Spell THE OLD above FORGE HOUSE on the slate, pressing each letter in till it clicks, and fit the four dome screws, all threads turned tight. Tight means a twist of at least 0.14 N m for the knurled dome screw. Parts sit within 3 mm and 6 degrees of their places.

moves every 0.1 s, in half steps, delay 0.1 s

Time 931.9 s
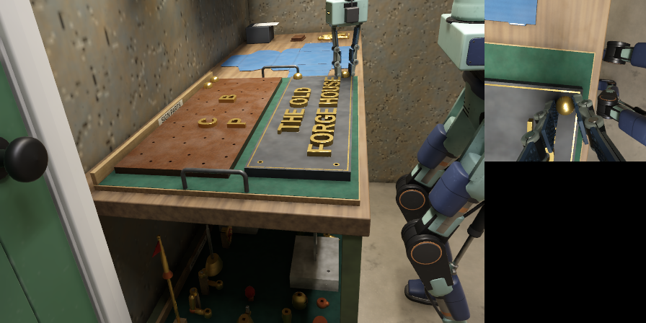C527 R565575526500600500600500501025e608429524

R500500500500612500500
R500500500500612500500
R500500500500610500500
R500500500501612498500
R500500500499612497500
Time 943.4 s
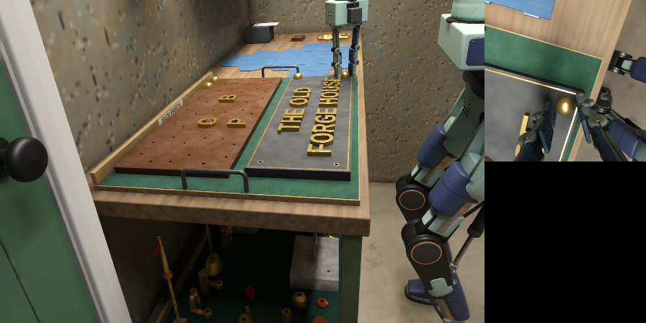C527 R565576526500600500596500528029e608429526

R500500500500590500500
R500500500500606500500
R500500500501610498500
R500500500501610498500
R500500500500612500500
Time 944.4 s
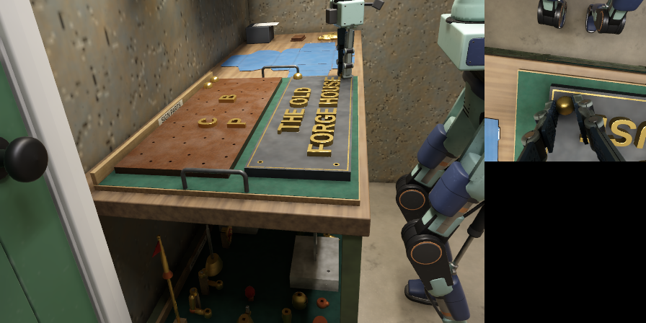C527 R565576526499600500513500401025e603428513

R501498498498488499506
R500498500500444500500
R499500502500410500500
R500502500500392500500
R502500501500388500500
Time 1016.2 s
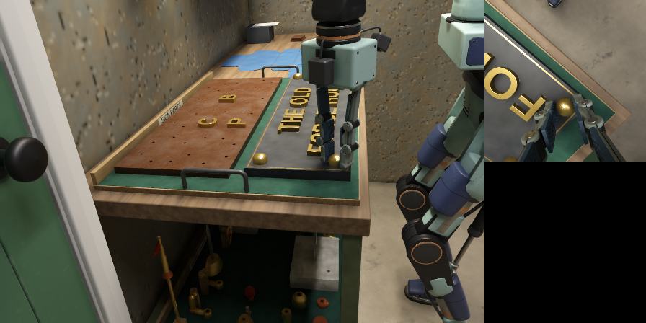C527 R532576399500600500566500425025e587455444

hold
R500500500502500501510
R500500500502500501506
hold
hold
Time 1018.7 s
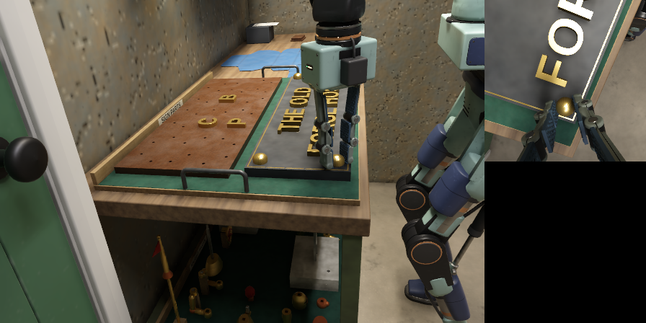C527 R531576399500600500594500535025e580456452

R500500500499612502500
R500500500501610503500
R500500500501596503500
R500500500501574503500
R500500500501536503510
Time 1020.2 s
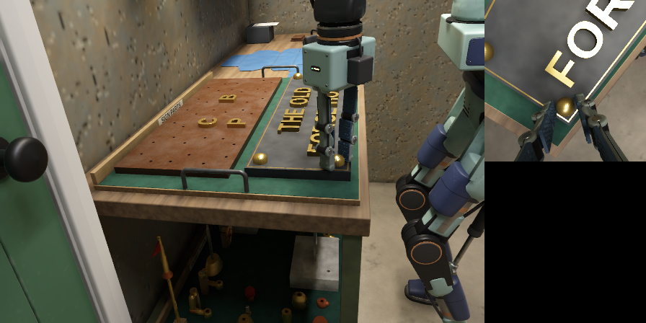C527 R531576399499600501575500566031e578456454

R500500500501428498500
R500500500501466498485
R500502500498512499500
R500500500499558502500
R500500500500590500500
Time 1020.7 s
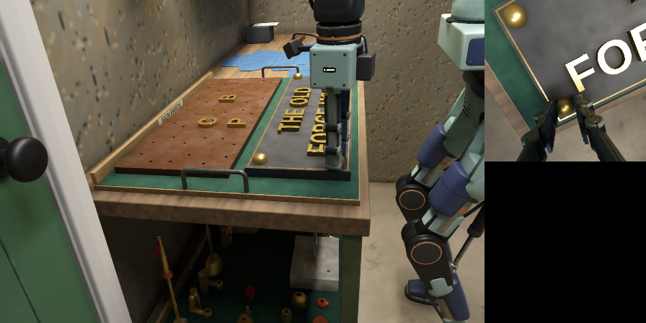C527 R532576399499600500551500586026e575457457

R500500500500604500500e527492471
R500500500499608502500
R500500500501610503500
R500500500502612501500
R500500500499608502500
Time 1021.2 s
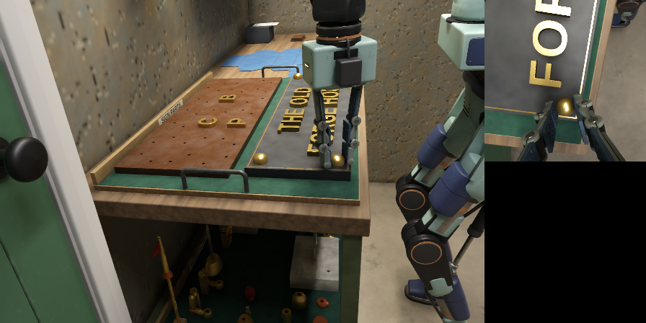C527 R532576399500600500600500504025e581456450

R500500500501610503500
R500500500502598501500
R500500500501574503500
R500500500501534503510
R500500500500486500506
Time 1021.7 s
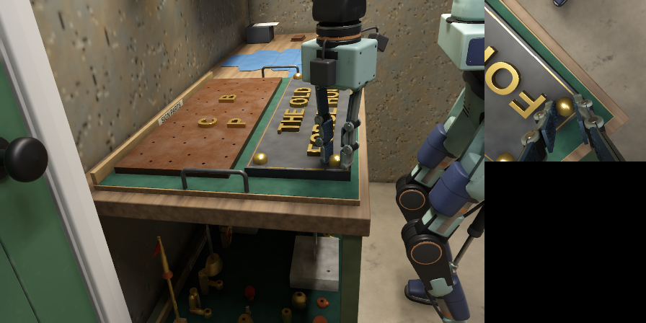C527 R532576399500600500572500430025e587455445

R500500500500444500500
R499500502502412501500
R500500500502394501500
R500500500500390500500e480502520
R500500500501390498500
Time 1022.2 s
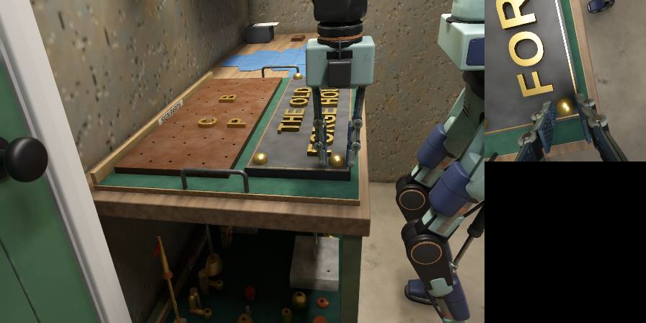C527 R532576399499600501599501489031e583455448

R500500500501392498500
R500500500500392500500
R500500500498390499500
R500500500501404498500
R498500499501426498500
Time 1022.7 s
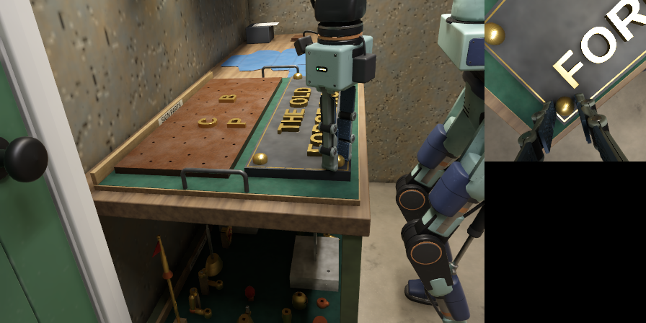C527 R532576399499600500562500579031e577456455

R500500500500464500485
R502500501500514500500
R500500500500556500500
R500500500500588500500
R500500500499606502500e527490471
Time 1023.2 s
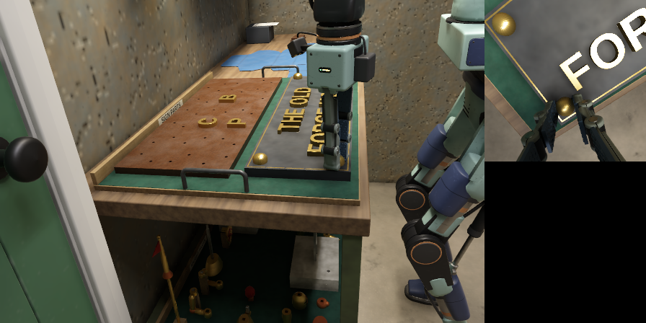C527 R531576399500600501564500577025e576457456

R500500500499612502500
R500500500499612502500
R500500500499610502500
R500500500501612503500
R500500500501610503500
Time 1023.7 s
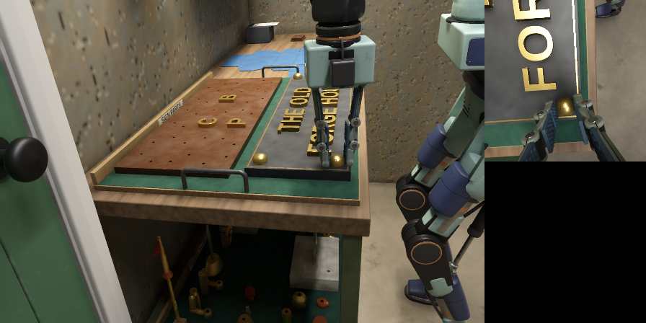C527 R532576399500600500599500484025e582455449

R500500500501598503500
R500500500501574503500
R500500500501546503500
R500500500501520503500
hold
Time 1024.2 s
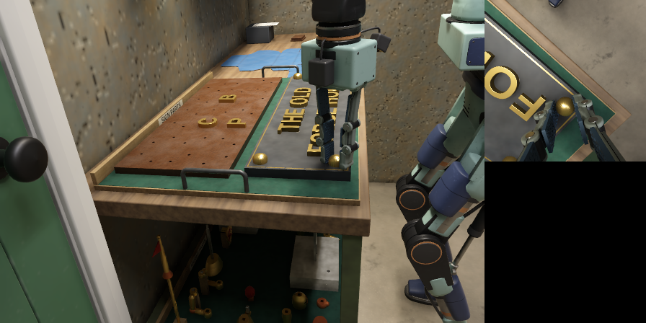C527 R532576399500600500566500425025e587455444

hold
R500500500502500501510
R500500500502500501506
hold
hold
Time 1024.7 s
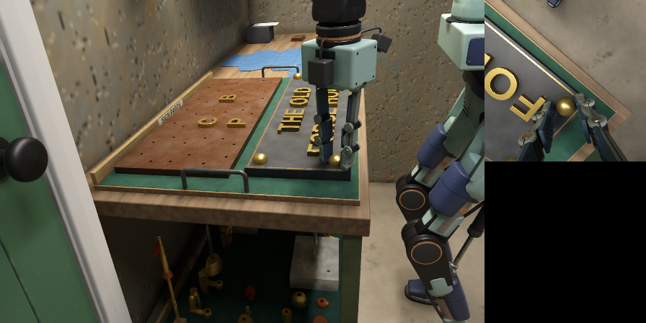C527 R532576399500600500565501424031e587455444

R500500500500496500500
R500502500500478500500
R500502500500454500500
R500500500500424500500e489498513
R499500502500400500500
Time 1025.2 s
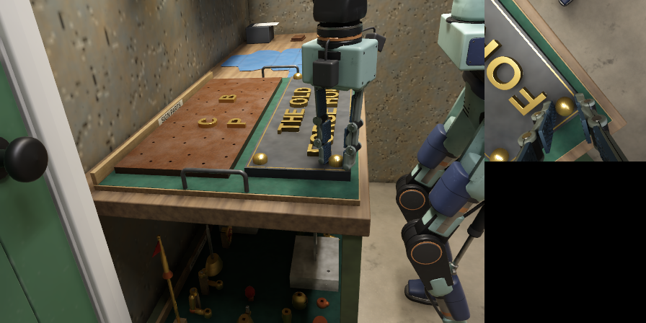C527 R532576398499600501582501442031e586455445

R500500500500392500500
R500500500501390498500
R500500500501390498500
R500500500500388500500
R500500500500390500500
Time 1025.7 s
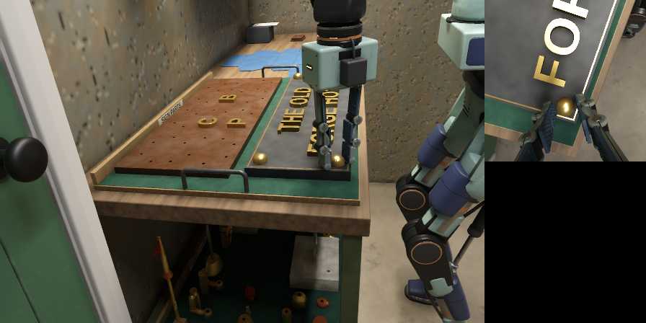C527 R532576399499600501595500530031e580456452

R500498500501394498500
R498498499501416498500e486506516
R500500500500444500485
R503502499500488500500
R500500500500534500500
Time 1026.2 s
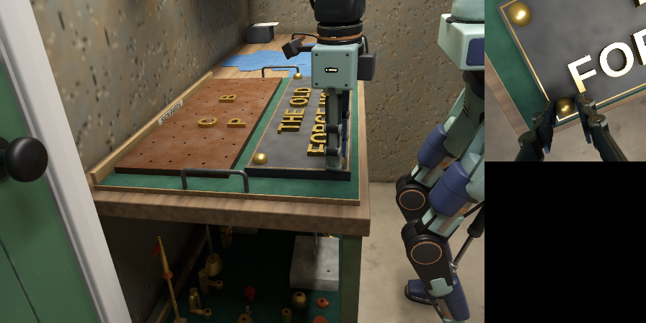C527 R531576399499600501542500591031e575457457

R500500500500574500500
R500500500499600502500
R500500500499612502500
R499502502499610502500
R499502502499610502500
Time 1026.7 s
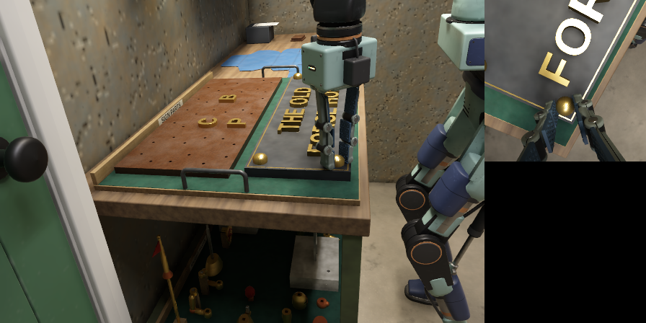C527 R532576398500600501594500535025e579456452

R499502502499610502500
R501502503499610502500
R502502501501606503500e530498470
R502502501501586503500
R502502501502558501510
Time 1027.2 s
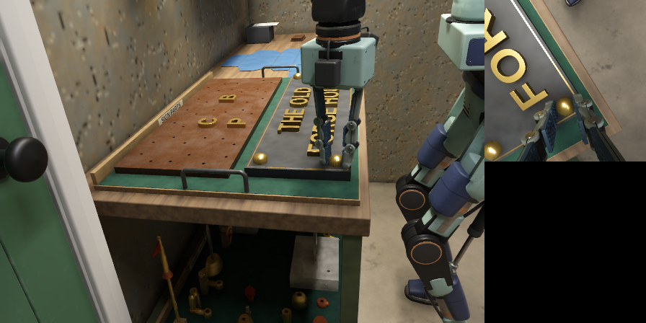C527 R532576398500600500584500446025e585455446

R502502501502510501506
R502502501502464501500
R498500499500426500500
R497500501500400500500
R499500502500390500500
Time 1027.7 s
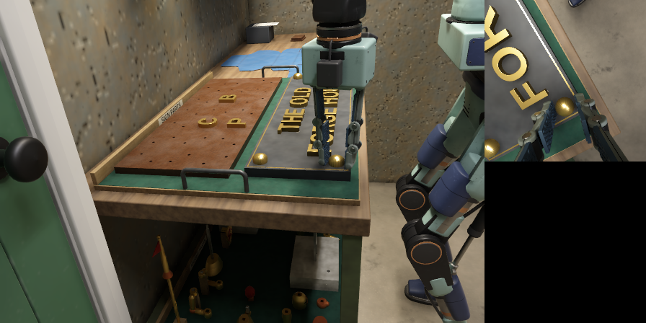C527 R532576398500600500586500450031e585456446

R500500500500390500500
R501500498500390500500e480502520
R501500498500388500500
R500500500500388500500
R498498499501394498500
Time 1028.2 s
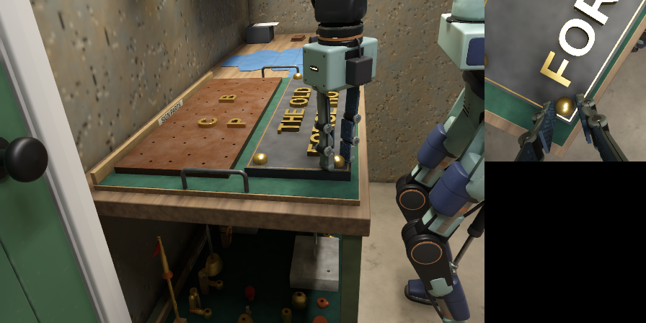C527 R532576399499600501582501558031e579456453

R498498499501414498500
R500500500500444500485
R502502501500490500500
R500500500500536500500
R500500500500574500500
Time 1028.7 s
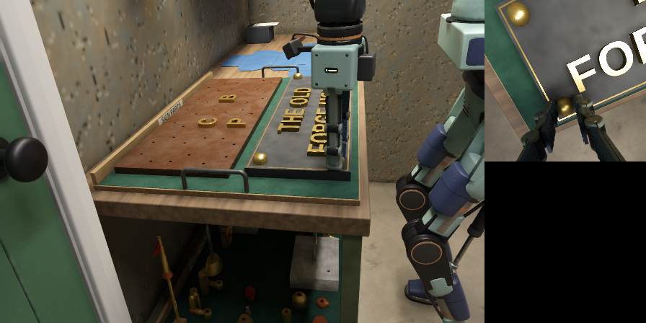C527 R532576399499600501547500588026e575457457

R500500500499598502500e524492475
R500502500499610502500
R500502500499610502500
R500502500499608502500
R500502500499608502500
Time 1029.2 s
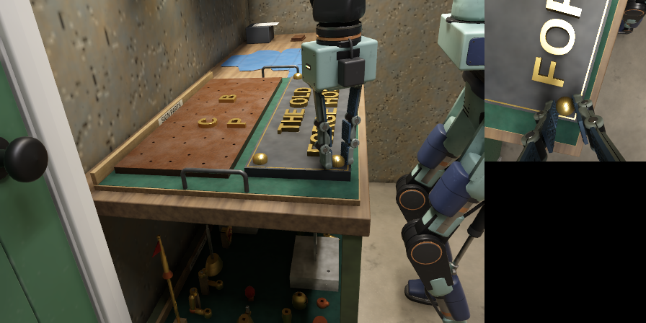C527 R532576399500600501599500515025e580456451

R500502500499610502500
R500502500501606503500e530498470
R500502500501588503500
R500502500501558503510
R500502500501510503506
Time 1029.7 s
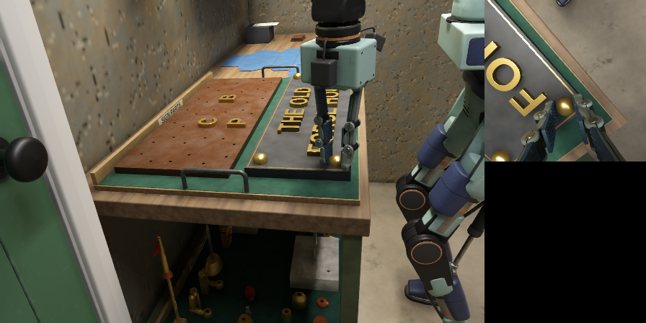C527 R532576398500600500572500431025e586455445

R500502500502466501500
R502500501500426500500
R499500502500400500500
R499500502500388500500
R500500500500390500500
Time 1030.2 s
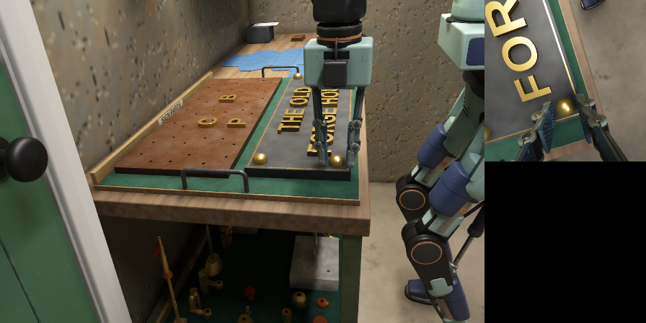C527 R532576399499600500598501478031e584455448

R500500500500390500500e482502521
R500500500500390500500
R501500498500390500500
R498500499500394500500
R498498499501414498500
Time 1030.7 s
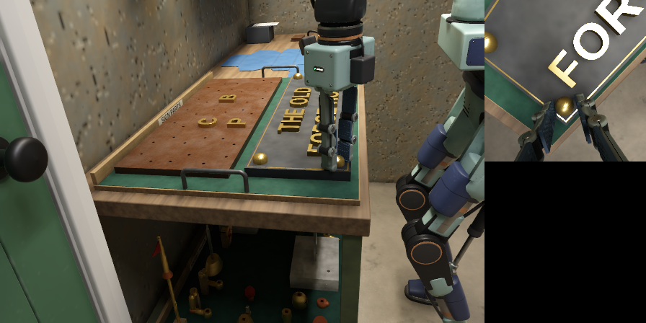C527 R532576399499600500568500573031e578456454

R500498500500442500485
R500500500500490500500
R500502500500534500500
R500502500500574500500
R500502500500600500500
